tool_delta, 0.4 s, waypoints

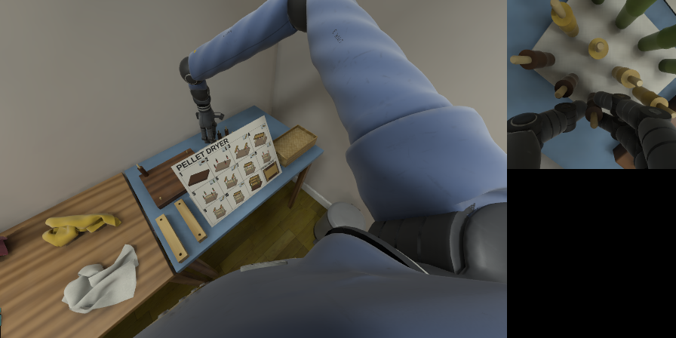R -224 633 686, 0 100 -1, -15 -1 -99, 8, tips 0 -17 175, 15 12 177, -15 16 177. Base. Camera 1482, 0 80 60, 100 0 0

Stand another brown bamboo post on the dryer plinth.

R499500490500500500492t500512496i500491497m500489496 B500500500
